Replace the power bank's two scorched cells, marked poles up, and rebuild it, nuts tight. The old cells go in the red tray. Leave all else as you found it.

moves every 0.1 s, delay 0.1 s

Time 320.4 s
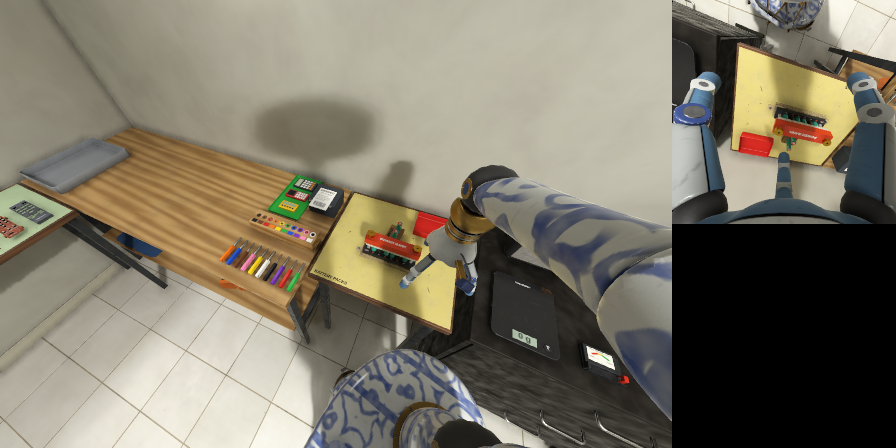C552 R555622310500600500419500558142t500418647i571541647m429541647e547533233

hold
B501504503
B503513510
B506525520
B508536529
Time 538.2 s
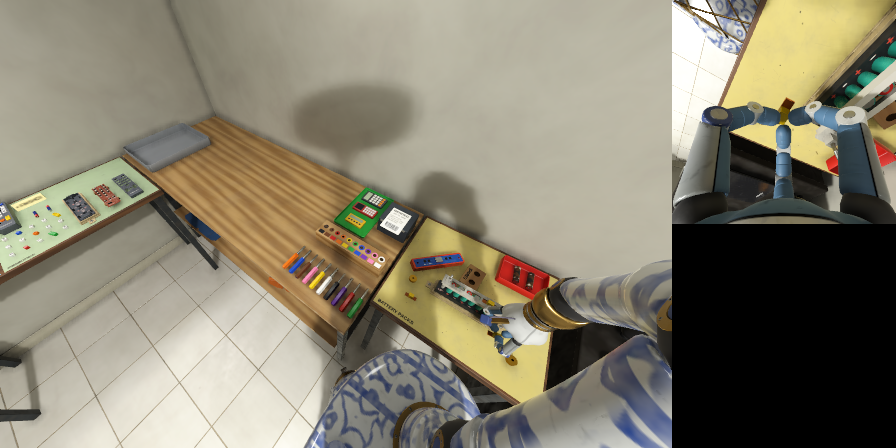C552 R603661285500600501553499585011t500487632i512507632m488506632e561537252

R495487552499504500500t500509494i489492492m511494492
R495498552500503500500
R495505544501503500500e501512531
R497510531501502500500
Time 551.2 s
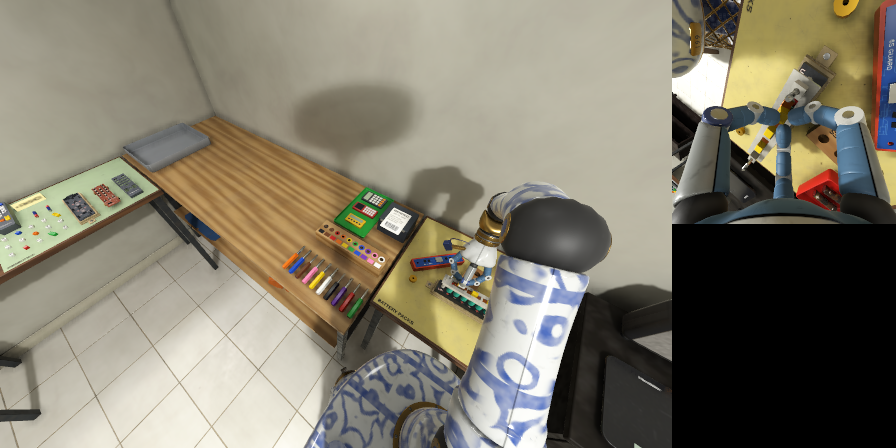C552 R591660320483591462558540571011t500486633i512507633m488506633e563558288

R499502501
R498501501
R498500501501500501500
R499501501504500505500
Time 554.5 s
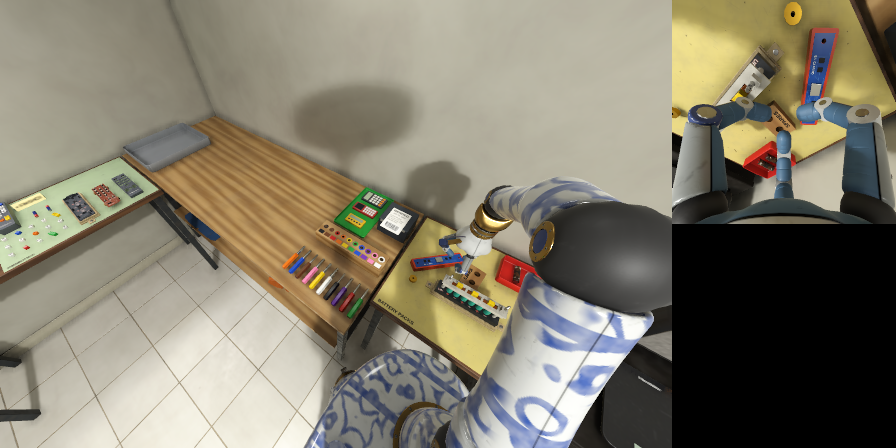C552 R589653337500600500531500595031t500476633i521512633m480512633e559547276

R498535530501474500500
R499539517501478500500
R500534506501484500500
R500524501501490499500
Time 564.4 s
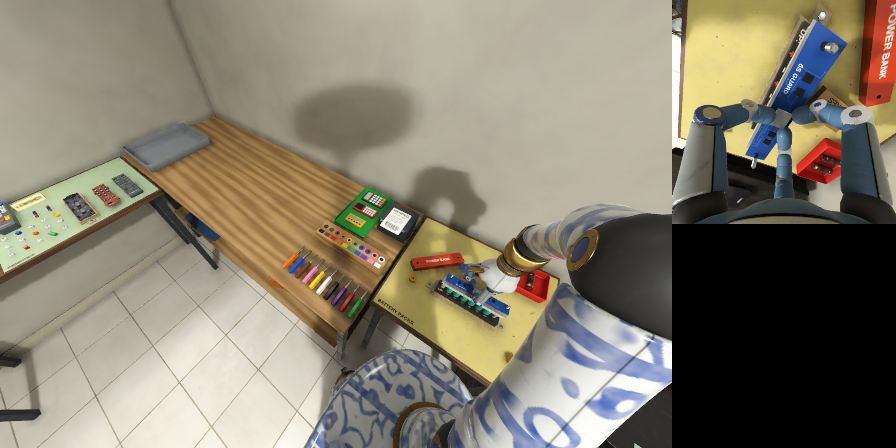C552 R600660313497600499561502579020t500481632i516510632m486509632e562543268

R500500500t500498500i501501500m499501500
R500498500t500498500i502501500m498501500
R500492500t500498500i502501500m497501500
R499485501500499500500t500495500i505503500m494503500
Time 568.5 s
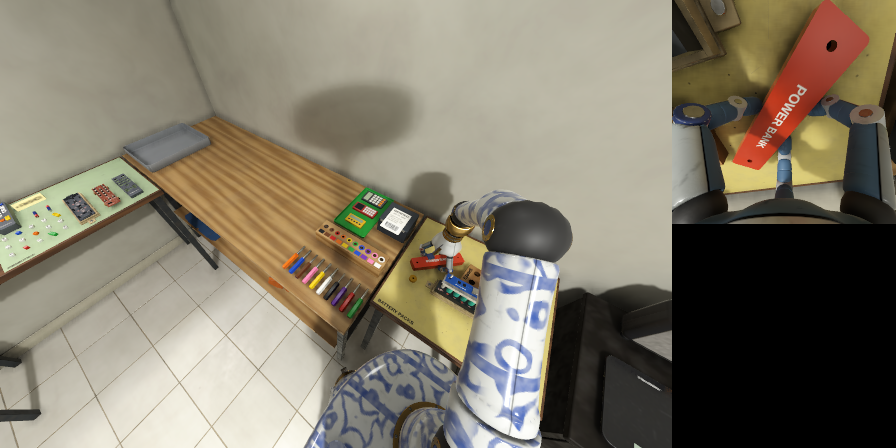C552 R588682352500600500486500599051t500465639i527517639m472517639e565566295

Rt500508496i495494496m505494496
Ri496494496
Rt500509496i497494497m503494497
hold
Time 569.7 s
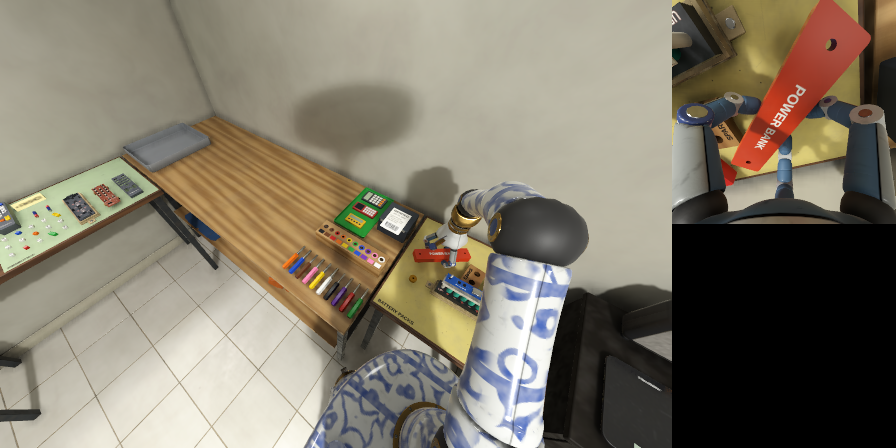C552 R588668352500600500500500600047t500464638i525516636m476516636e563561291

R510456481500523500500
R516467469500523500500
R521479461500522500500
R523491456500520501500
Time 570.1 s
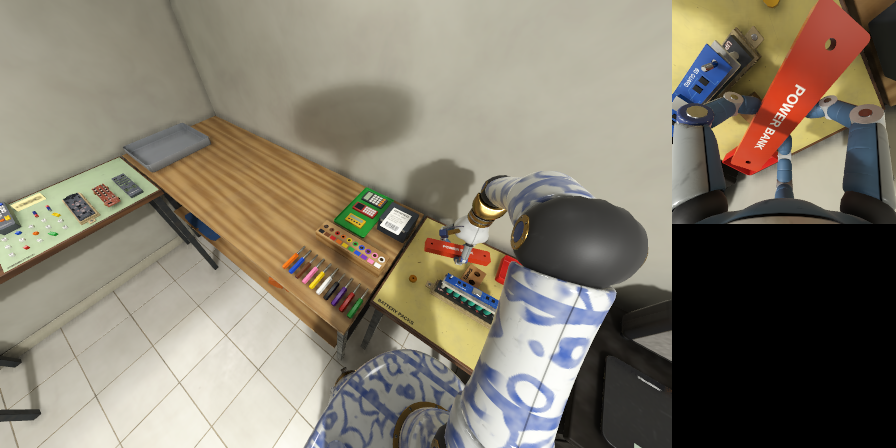C552 R594652343501600501532499595047t500464638i525515636m476515636e560551281

R523497455499518501500
R521499460499515500500t500509497i500493498m500493498
R517500468499512500500
R511500479499509500500
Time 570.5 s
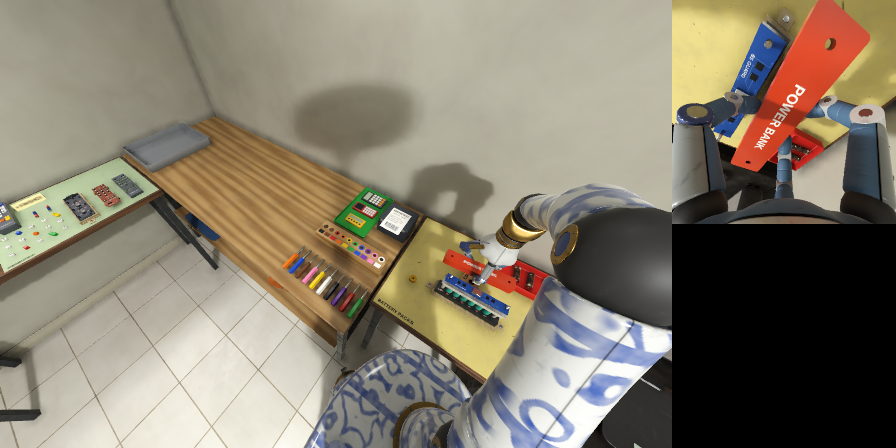C552 R603651326500600501554500584047t500464638i525515636m475515636e561545271

R507500487499505500500
R503500494500502500500
hold
hold
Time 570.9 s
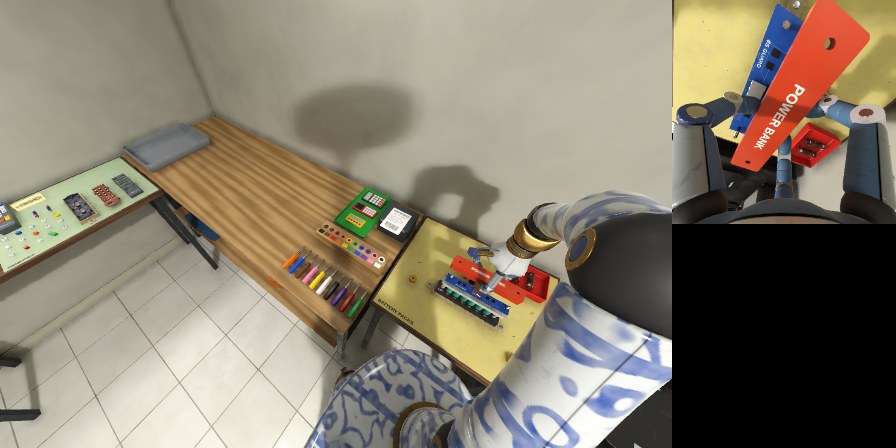C552 R605651321500600501560500580047t500464638i525515636m475515636e562543268

hold
hold
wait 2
R496500494500500499500
R492501488501499498500
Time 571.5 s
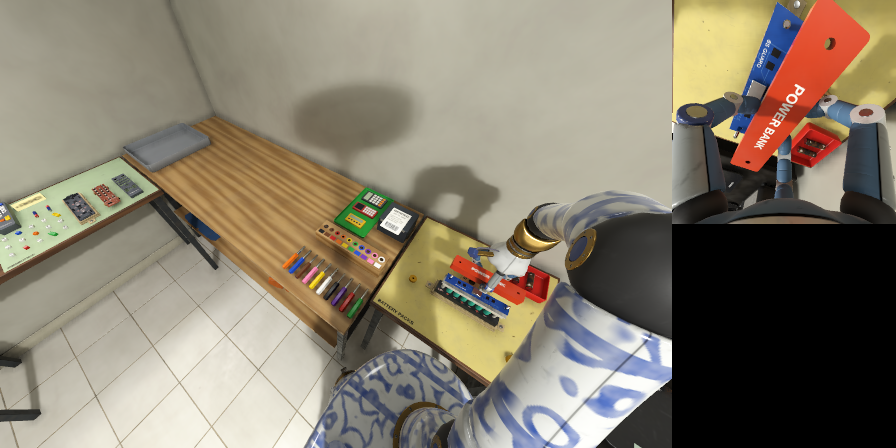C552 R605651320500600500560500580047t500464638i525515636m475515636e562543268

R490505485
R491509486
R495510492
R498508497e498502504
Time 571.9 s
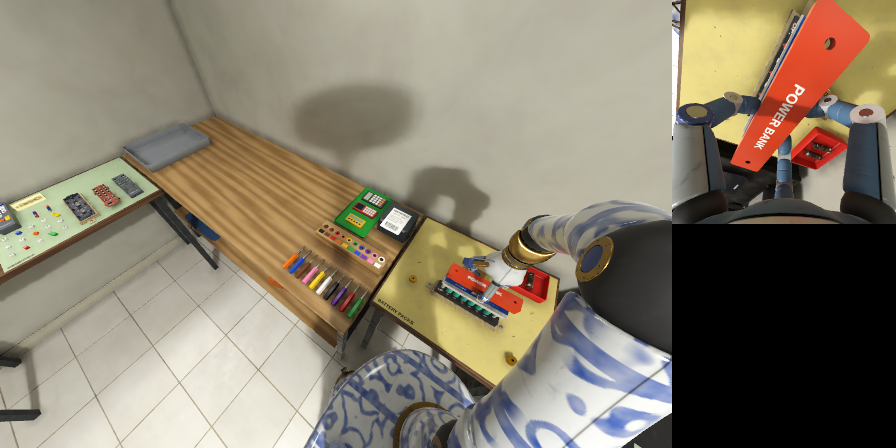C552 R602654315502600501559498581047t500464638i525515636m475515636e560541264

hold
R500502500
hold
hold
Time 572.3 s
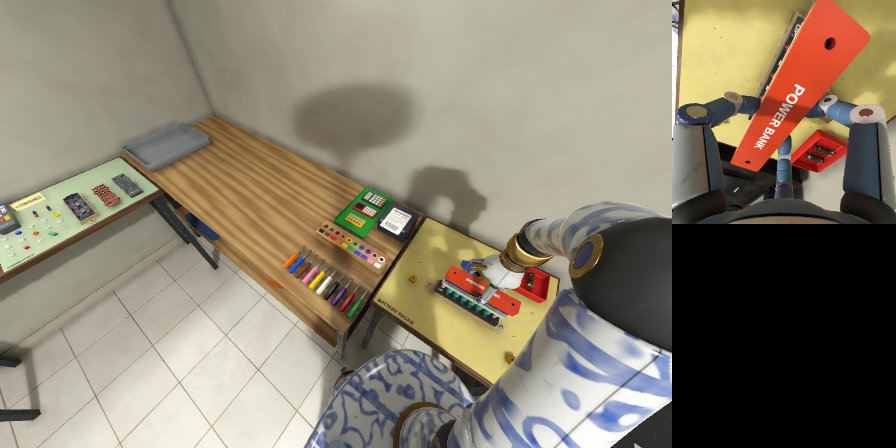C552 R601656314501600501559498581047t500464638i525515636m475515636e560541266

hold
hold
R500501501498501501500i500493499m499493499
R500502501
R500502501499500500500
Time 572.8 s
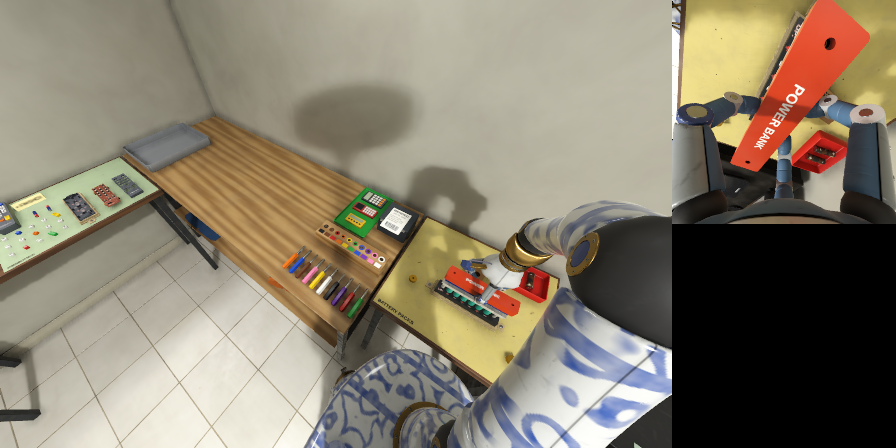C552 R601656315501600500560499580047t500464638i525515636m475515636e560542266

R500501500
R500501499
R500502500
hold
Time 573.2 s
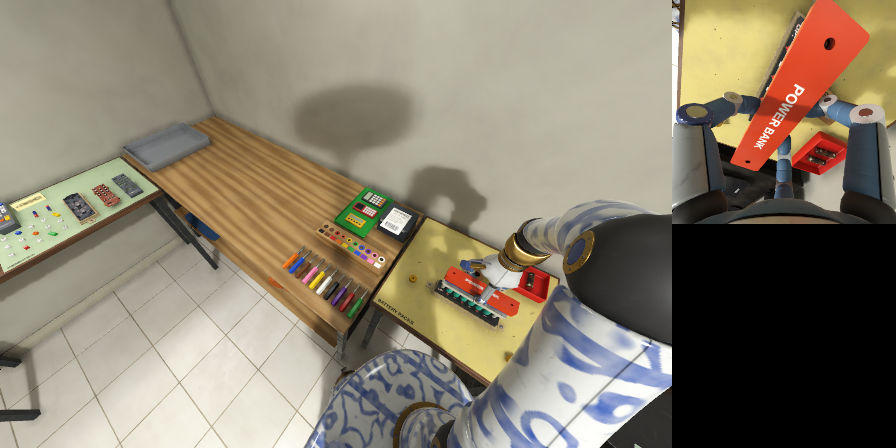C552 R601657315501600499560500580047t500463638i525515636m475515636e560542267

R500502500
R500504500
R500505500
R500505500
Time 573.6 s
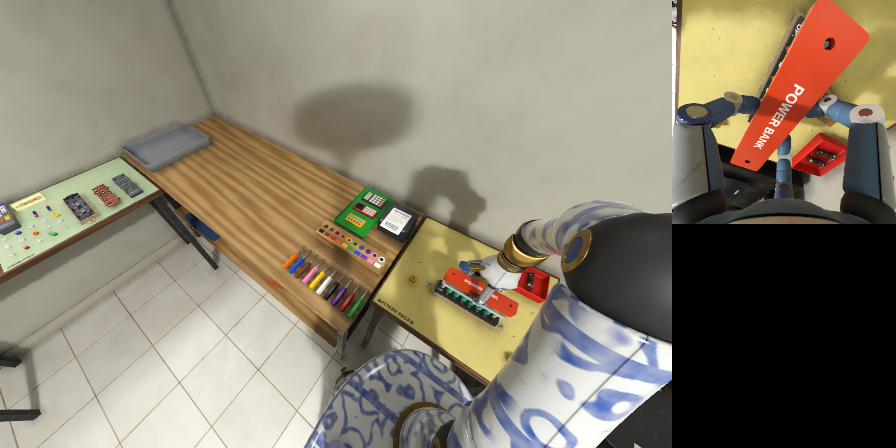C552 R601658315501600499560500580047t500463638i525515636m475515636e560543268

R500505500
R500506500
R500506500
R500505500
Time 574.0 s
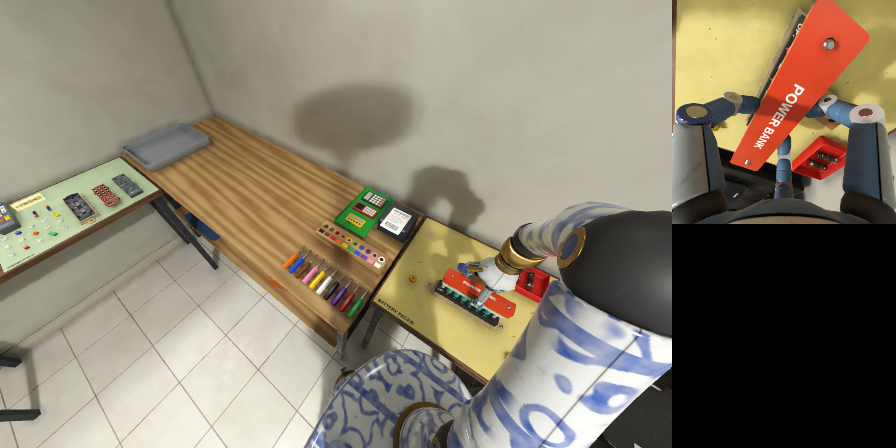C552 R601661315501600499560500580047t500463638i525515636m475515636e561543269

R500503500
R500502500
hold
R500500500
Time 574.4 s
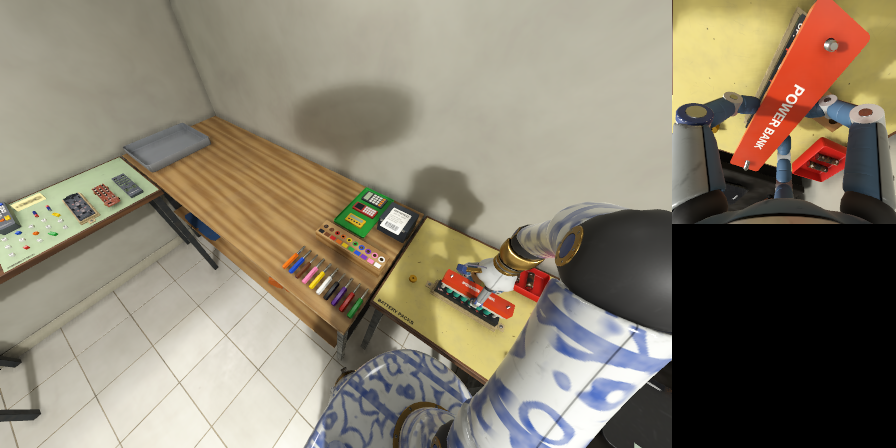C552 R601662315501600499560500580047t500463638i525515636m475515636e561544270

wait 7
R500501500
hold
hold
Rt500507498i500497500m500496500
R500500500t500502500i500499500m500499500
R500499500t500499501i500500501m500500501
R500497500t500498502i501500502m499500502
R500494500i502501503m498501503
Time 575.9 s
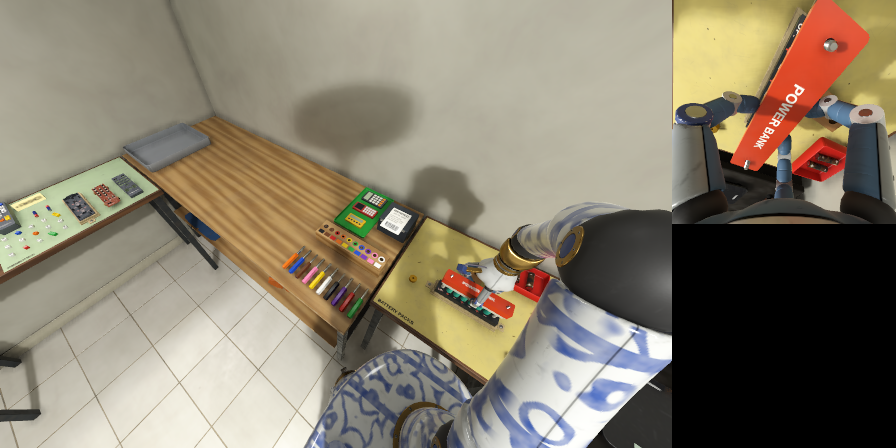C552 R601661315501600499560500580049t500462639i525516637m475515637e561544270

R500490500t500498503i503501504m497501504
R500487500t500495505i506503506m494503506
R500486500t500497504i506503505m494503505
R500489500t500500501i505503502m495503502
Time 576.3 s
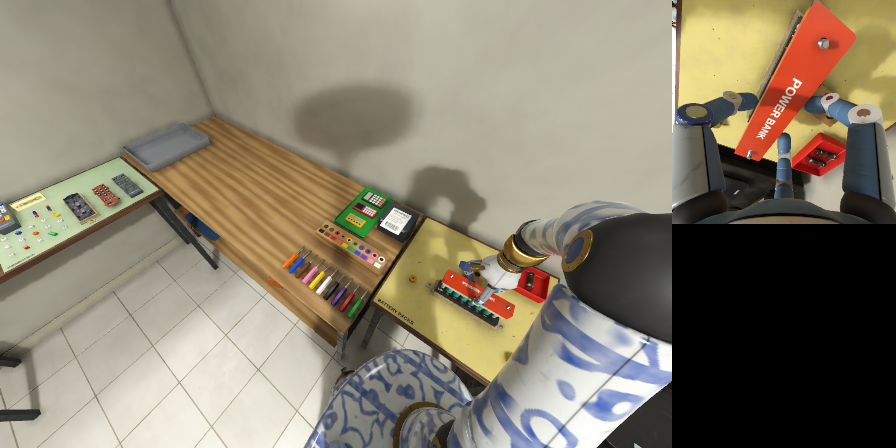C552 R601657315501600499560500580060t500458644i531518643m469518643e560543268

R500493500i504502500m496502500
R500497500
hold
hold
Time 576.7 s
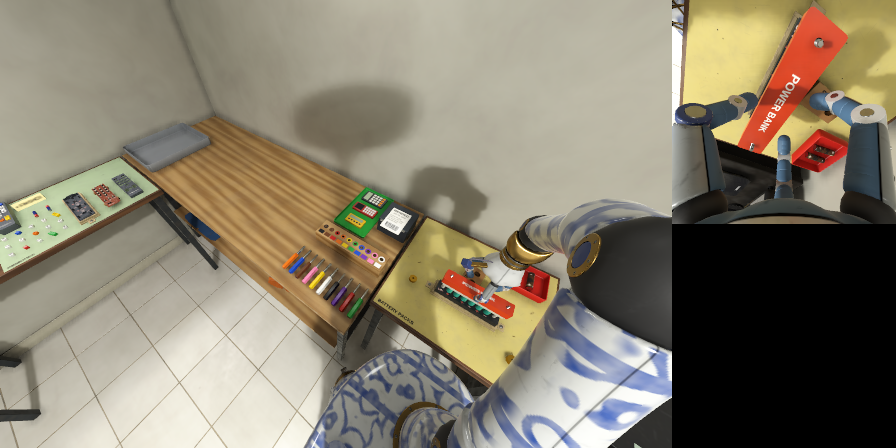C552 R601654315501600499560500580066t500459644i535521644m465520644e560542266

hold
R497493501500497500500t500504495i496497493m504497493
R492487504500494500500t500508491i491494489m509495489
R480489511500491500500t500512490i490494490m510494490
R467495518500489500500i491495495m508495495
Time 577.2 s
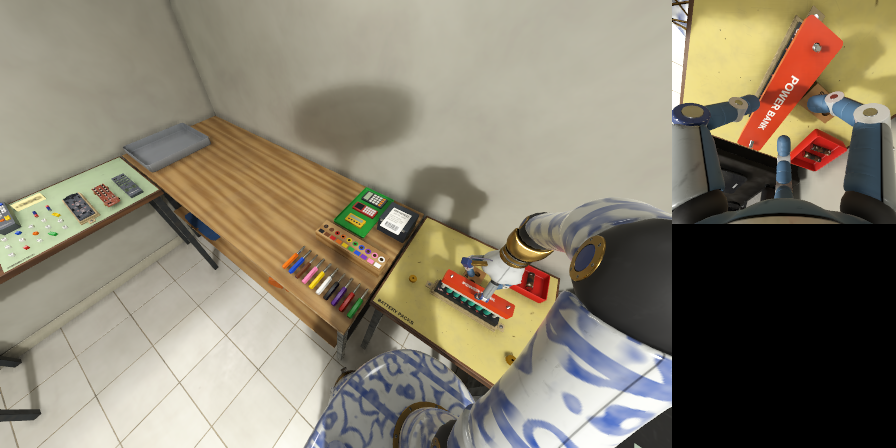C552 R600652315501600499556500583055t500463639i531517638m469517638e559541265

R459499522500487500500t500505497i497499498m503499498
R456500523500486501500t500502499i497499500m503498500
R456502524500485501500t500502499m502499500
R456506524500485501500t500495503i496497499m504498499
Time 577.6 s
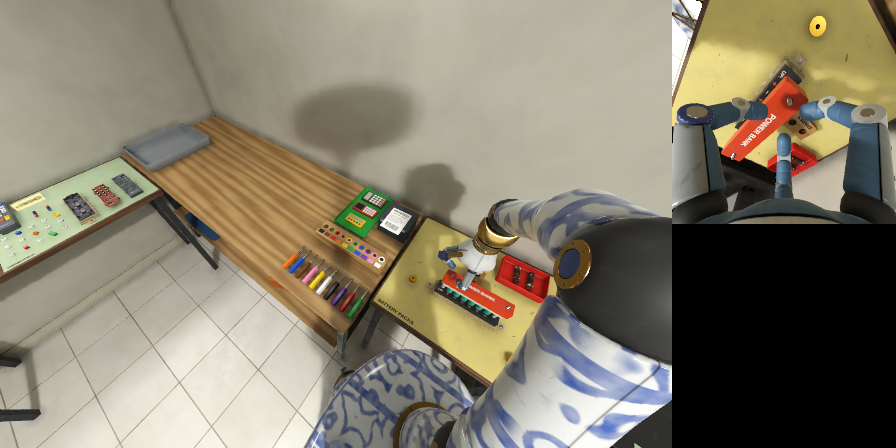C552 R587651322501600500543500590039t500472633i523514633m476514632e554540265

R460516521500483501500t500501501i499499500m501500500
R466527517501482501500t500502499
R477539512501482501500t500504498
R487544506500484500500
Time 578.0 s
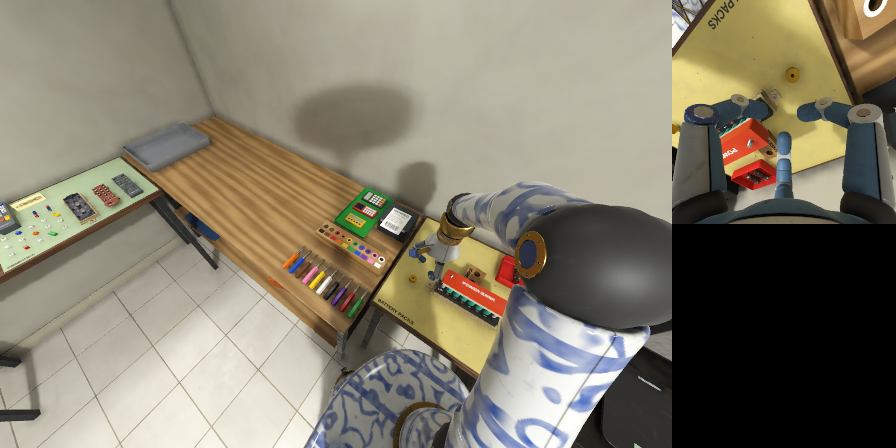C552 R567657332501600499517500599035t500473634i521512633m479513632e550543271

R495541502500487500500
R499533501501491501500
R501522499501494501500
R500513499500496500500
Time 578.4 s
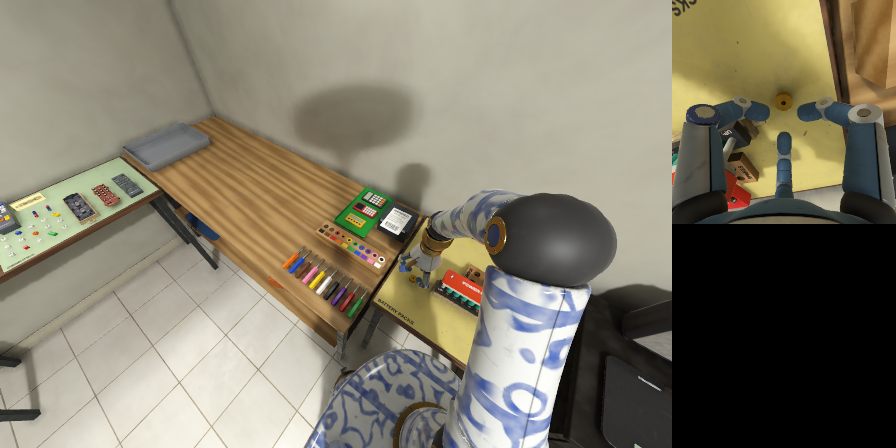C552 R564674334500600499498501600034t500474633i521512633m478513632e552550282

R500506499
hold
hold
hold
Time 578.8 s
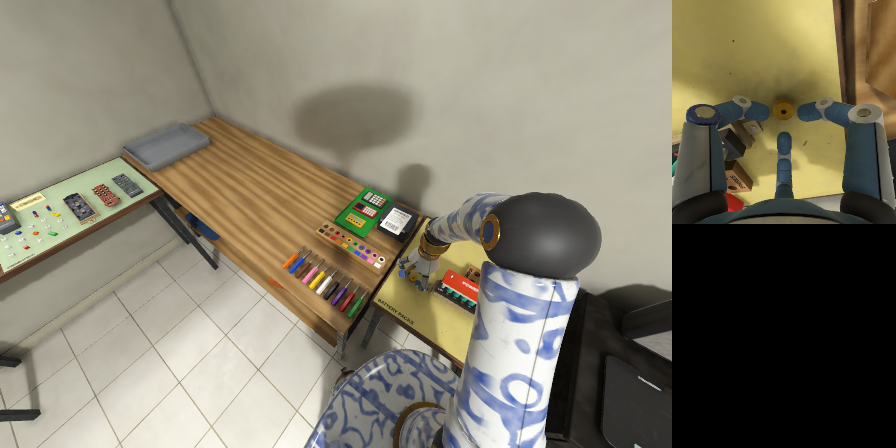C552 R564678334500600499494501600034t500474633i521512633m478513632e552552284

hold
R500505499
R499510499501500500500
R499512499
R500509499
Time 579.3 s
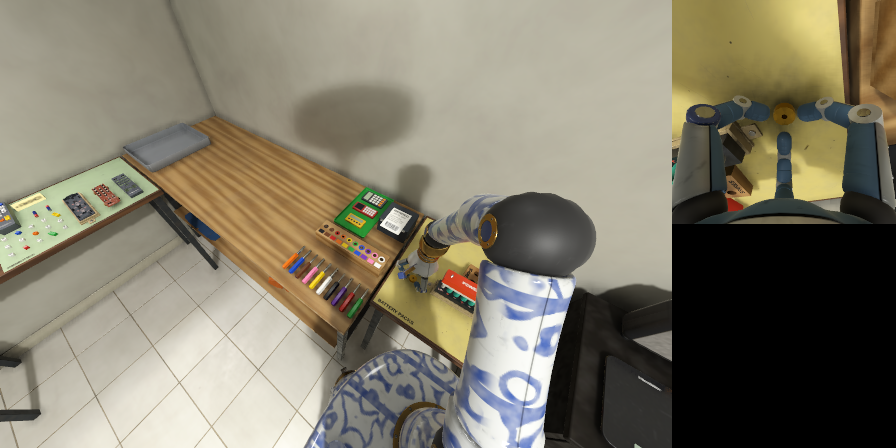C552 R564680333500600500494500600034t500474633i521512633m478513632e553553285

R500505500
R500502500
hold
hold
Rt500502500i497499500m502498500
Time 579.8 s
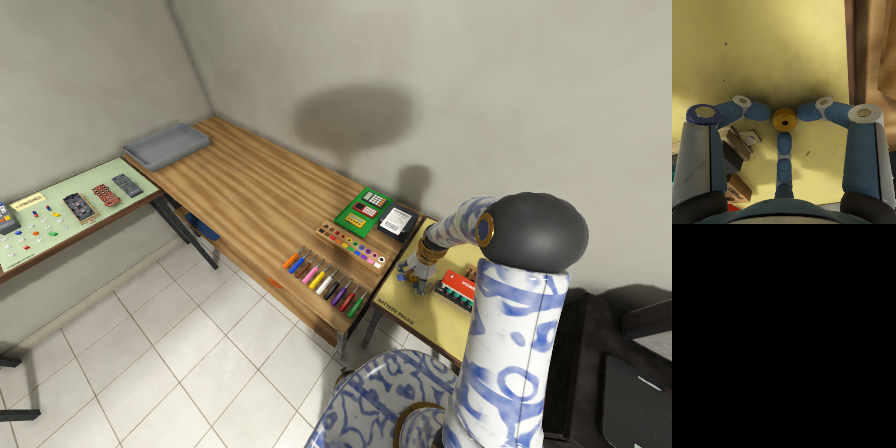C552 R564683333500600500495500600034t500474633i521512633m478513632e553554286

Rt500505500i496497500m504497500
Ri496497500
Rt500504500i496497500m504498500
Rt500503500i495498500m504498500
Rt500503500i495498500m504498500
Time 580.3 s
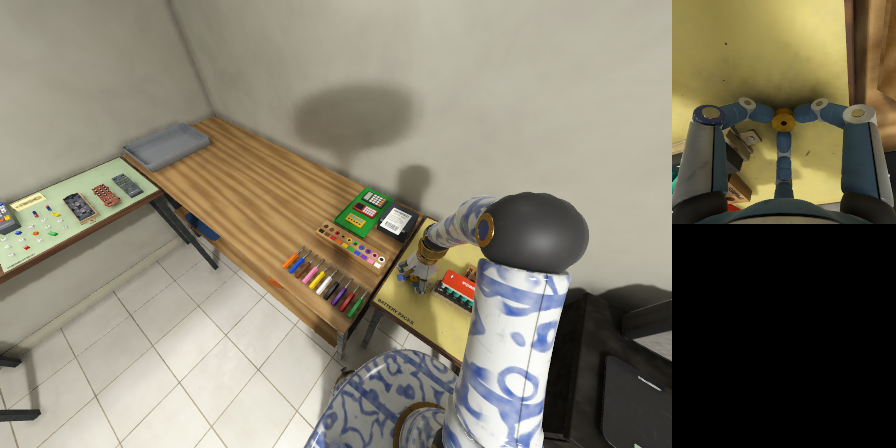C552 R564682333500600500494500600025t500479633i518510633m482510633e553554286

Rt500499499i499500499m501500499
Rt500502498i496497497m504498497
Rt500504497i493495494m507496495
Rt500506496i491494493m509495494
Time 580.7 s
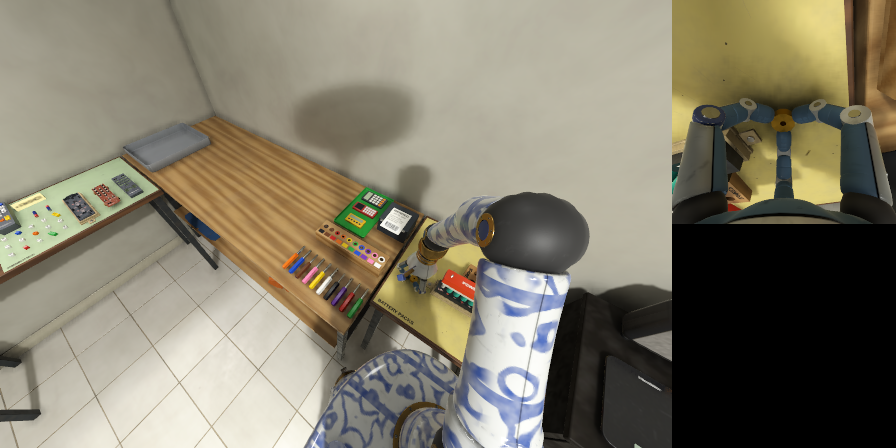C552 R564682333500600500494500600022t500480632i516509633m484509632e553554286

Rt500506497i491495494
Ri492496495
Rm507496496
hold
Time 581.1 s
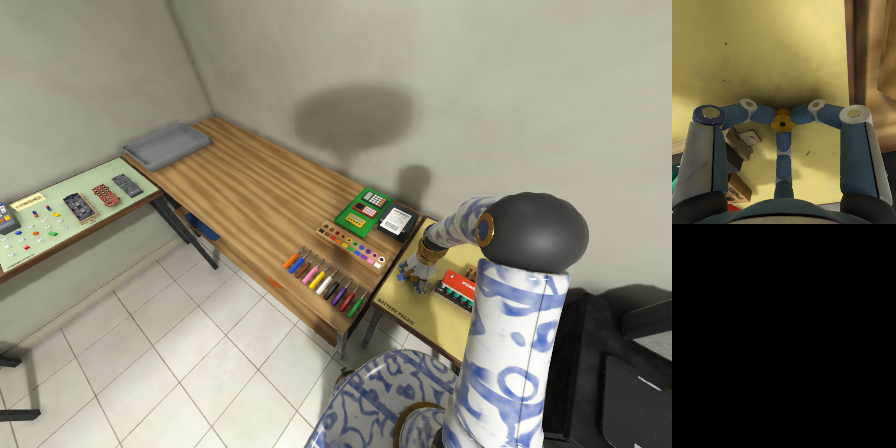C552 R564683333500600500494500600020t500480632i515508632m485509631e553554286

hold
R500496500t500504498i493496497m506497497
R500491500500498500500t500503498i495497497m505498497
R500483500500488500500
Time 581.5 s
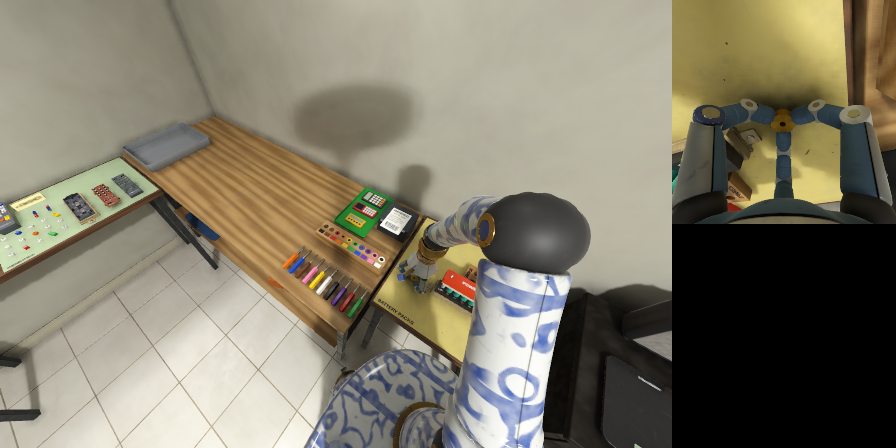C552 R564682333500600500494500600020t500481632i515508632m484509632e553554286

R500475500499476500500m505497497
R500465500499463500500t500504498i494497496e504484479
R500458500500454500500t500505498i493496496m506496497
R500455500500450500500t500505497i492496495m507496496
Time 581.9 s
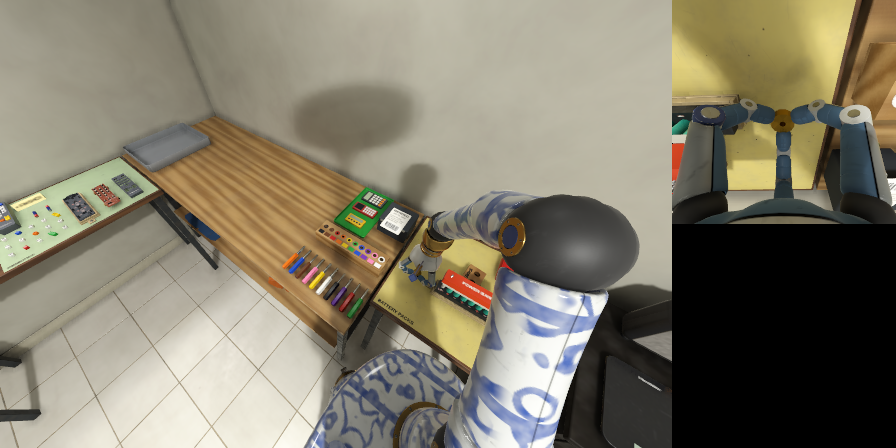C552 R564670333500600500455500589021t500480632i515508632m484508632e554549279

R501454500499449500500t500506497i492495495m508496495
R501454500499448500500
R502456499500449500500
R507462496500448500500
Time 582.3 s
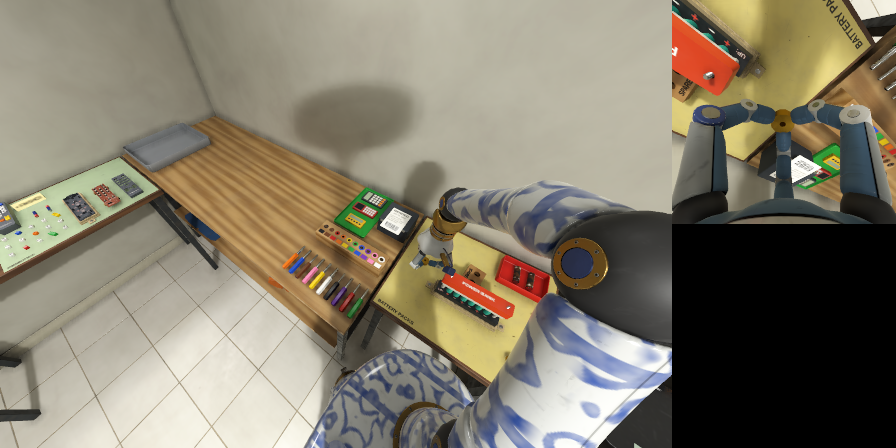C552 R564653333500600500410500544020t500481632i515508632m484508632e557542268

R514469493499448500500
R524480488499448500500
R532490484499449500500
R534500483500449500500
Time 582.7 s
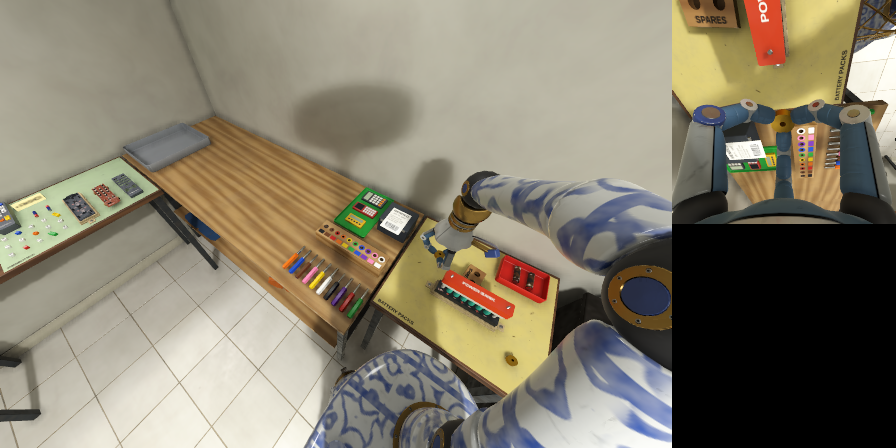C552 R571639330500600500408500462020t500481632i515508632m484509632e560539259

R531508485500449500500
R522515489500455499500
R514519493500462499500
R506517497499473499500e517505502
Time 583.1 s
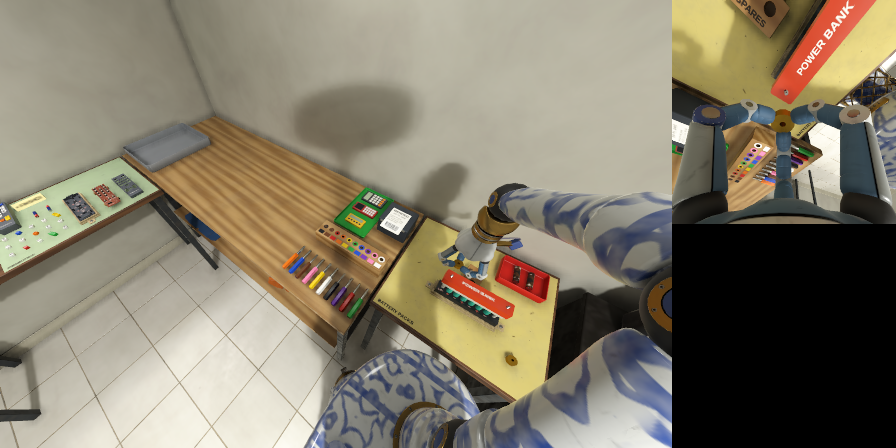C552 R583643324500600500452500412020t500481632i515508632m484509632e564539256

R502512499500484500500e520506499
R500506500500493500500e514503498
hold
hold
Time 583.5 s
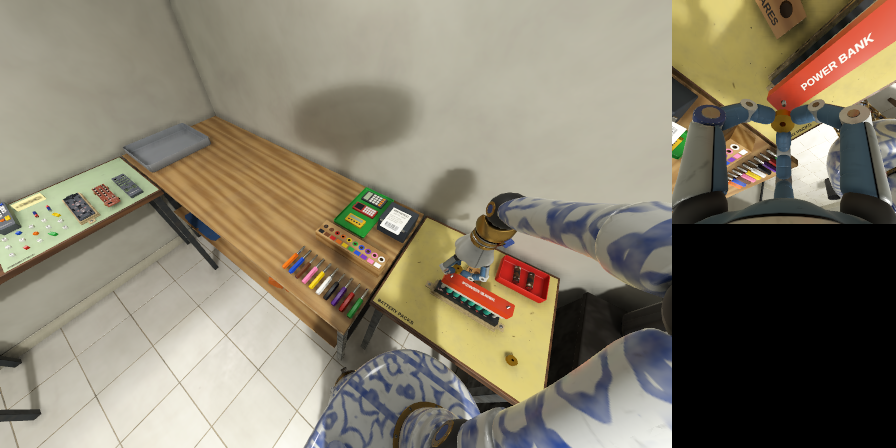C552 R584648324500600500472500404020t500481632i515508632m484509632e571541257

hold
hold
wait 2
R501506499
R501513499
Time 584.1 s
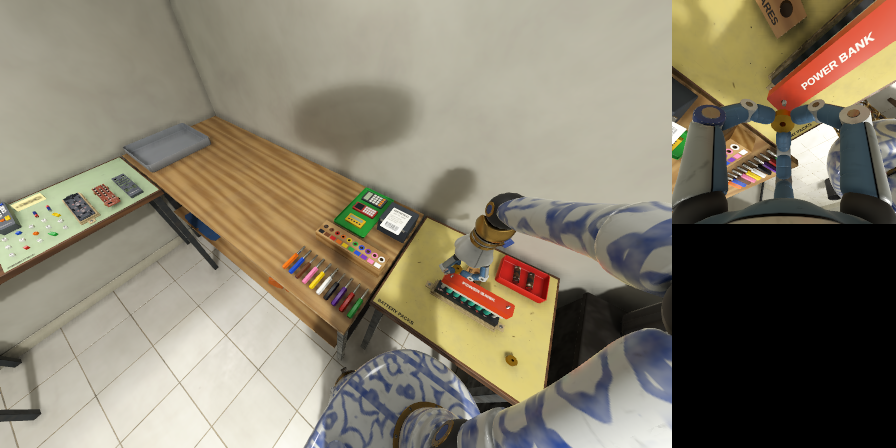C552 R584648324500600500471500404020t500481632i515508632m484509632e571541257

R500514499e510505503
R500511499e510505501
R500506499501500500500
R500502500
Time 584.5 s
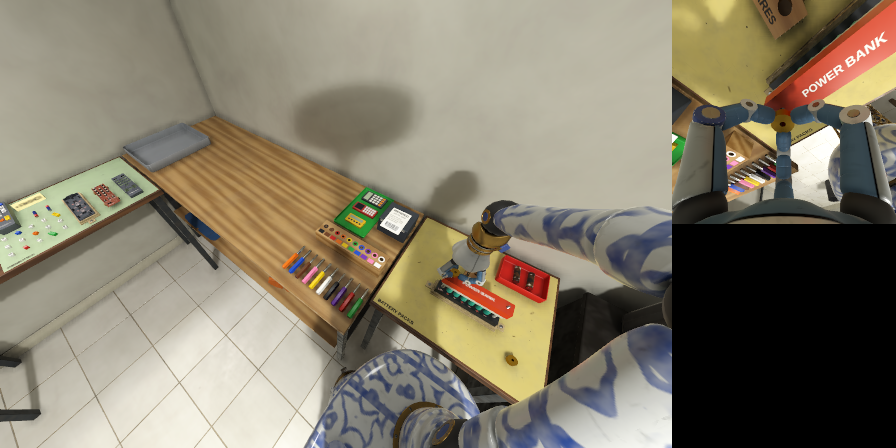C552 R584653323500600500471500404020t500481632i515508632m484509632e575542258

hold
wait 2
R500501500
R500503500e506502501
R500505500e508503501
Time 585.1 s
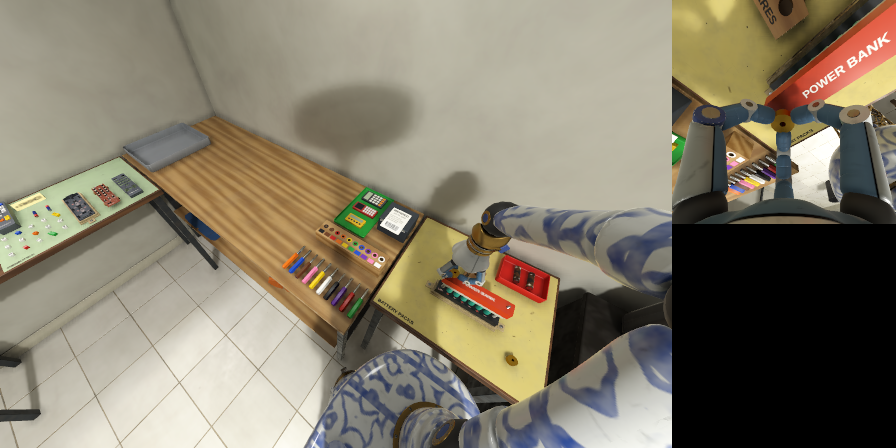C552 R584653323500600500471500404020t500481632i515508632m484509632e575542258

R500505500e507503501
R499504500
R500504500
hold
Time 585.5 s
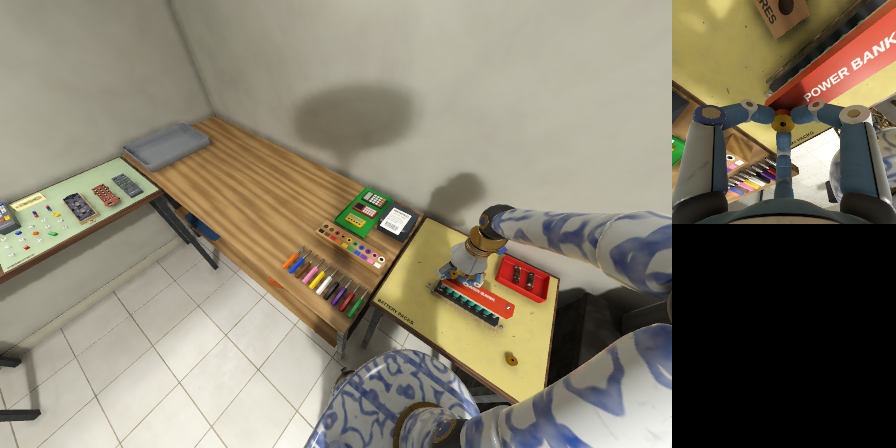C552 R584655323500600500472500404020t500481632i515508632m485509631e578544259

R500499500
hold
hold
hold
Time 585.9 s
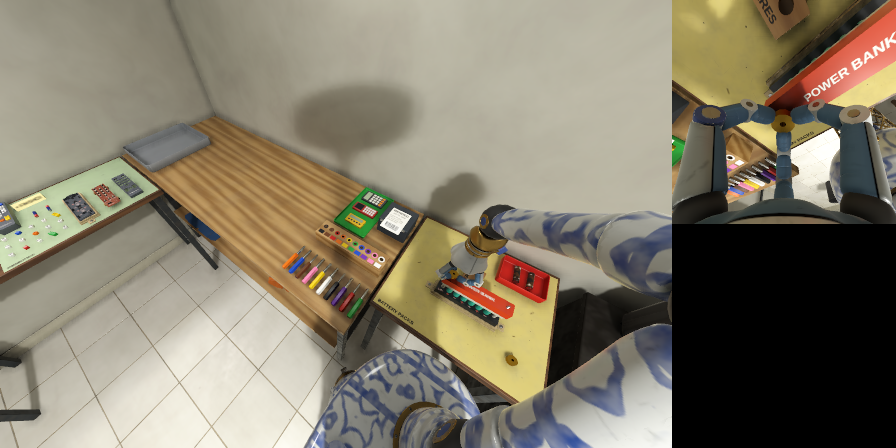C552 R584655323500600500471500404020t500481632i515508632m485509631e578544258

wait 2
R500500500500523500500i492494495m507495496
R500500500500546500500
R500500500500556500500
R500500500500557500500
